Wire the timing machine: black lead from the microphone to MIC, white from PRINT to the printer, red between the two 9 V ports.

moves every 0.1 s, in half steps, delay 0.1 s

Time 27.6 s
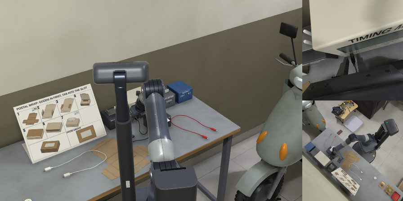C532 R475796682471585543583500556028e502694590

hold
hold
R501492497
R502482495500500500503
R507458489500496500500
R510434481500488500497
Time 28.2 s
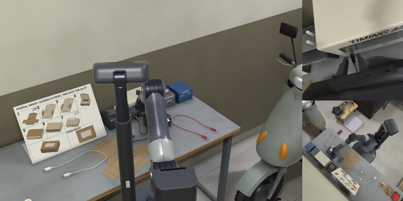C532 R475795682471585543583500556029e503693589

R511416466497474499500
R509410450497458497500
R506422434496446495500
R498442424495440493500
R487470418495438493500
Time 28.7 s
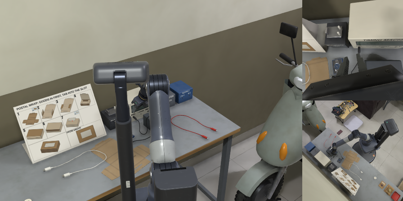C532 R477773669461587529559499581026e507682579

R478496412495438493500
R475520413498440494500
R475538420498442494500
R479552427497444492500
R487562436500446494500
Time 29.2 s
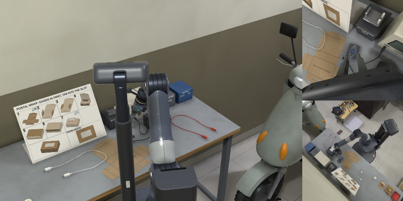C532 R471776647457590503506500600026e506678574

R494566443501450496500
R497562452501456496500
R500548464501468496500
R501530478501480497500
R502512489
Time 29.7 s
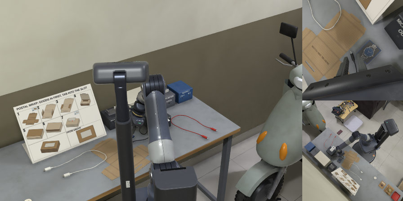C532 R469792635463592487468500595026e503682579

hold
R501498497500500500500
hold
hold
R506500500500500500503
R513502502500498500496
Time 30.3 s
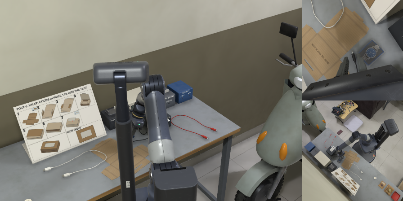C532 R470793634464592487465500594027e502683579

R520512503
R522524503
R515536501
R506538498
R493528494
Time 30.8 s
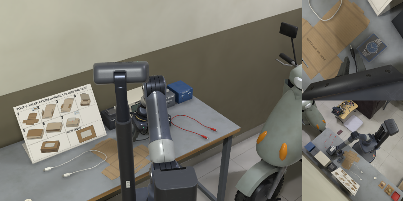C532 R474799635464592486464500593022e504686583

R484518487
R483508487
R488500490
hold
hold
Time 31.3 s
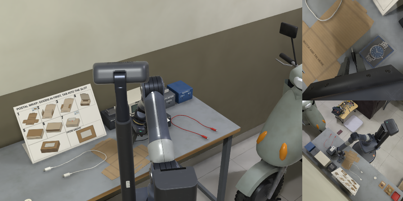C532 R470803633464592486464500593022e502687584

hold
R501498497500500500478
hold
hold
hold
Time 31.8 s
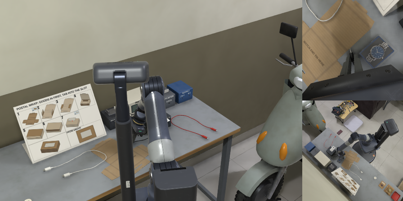C532 R470803632464592486464500593011e502687583

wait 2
R502494499
R502486499
R500468500500508500500
R499452503500520500500
R498446507500534500500
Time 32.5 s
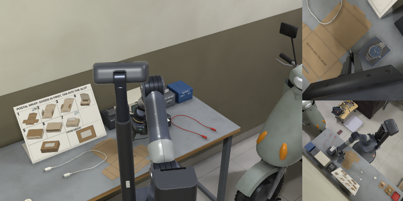C532 R470798633463592488469500595011e502685582

R500446511500544500500
R501448515500552500500
R499450515499554503500
R498454518499556503500
R499456522500558500500
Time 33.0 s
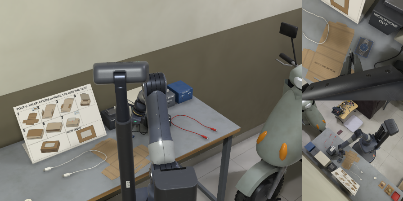C532 R470784637461592505513500599011e504676571

R500462530500558500500
R502470535500558500500
R499478545500560500500
R497488555501558502500
R494508564501552502500
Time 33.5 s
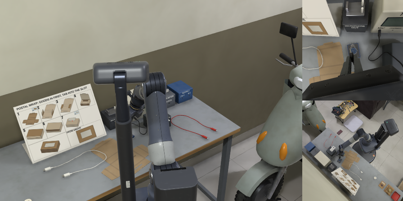C532 R469776647470592525563500577011e503673565

R489526570500546500500
R482544566500530500500
R479550554502514499500
R483542536
R489526521
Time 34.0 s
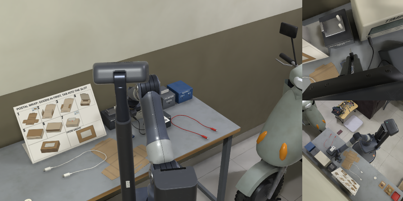C532 R465786664478592532583500556011e497682577

R497512510
hold
hold
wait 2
R501498497500502500500
hold
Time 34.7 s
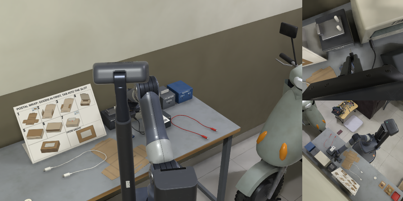C532 R464789666478592533583500556011e496685580

hold
R502498499
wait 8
R497502497
R492508495
R483516489
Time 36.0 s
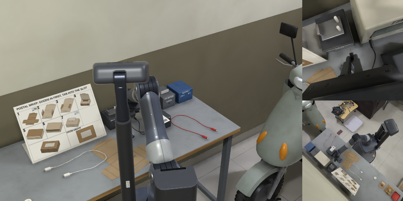C532 R464789666478592533583500555011e495685581

R476522486
R473524484
R476522486
R483512494
R487504500
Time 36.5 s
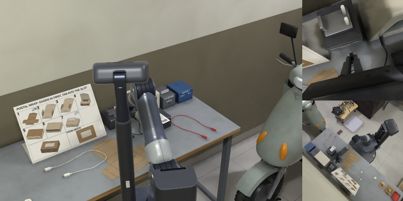C532 R457795663478592533583500555011e492687581

R493500505
R496500506
R498498505
R498498505
hold
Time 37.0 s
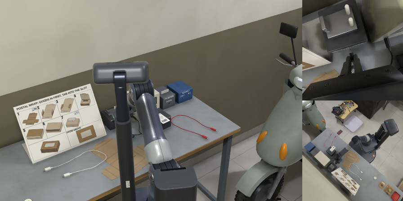C532 R455796664478592533583500555011e490689582

hold
hold
R499498503
R496498508
R493498511
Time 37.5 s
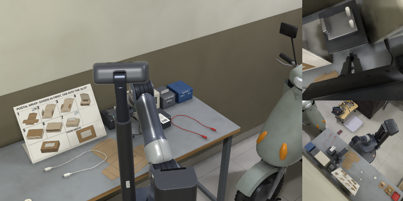C532 R455796665478592533583500555011e490689583

R493498511
R491498512
R490498514
hold
hold
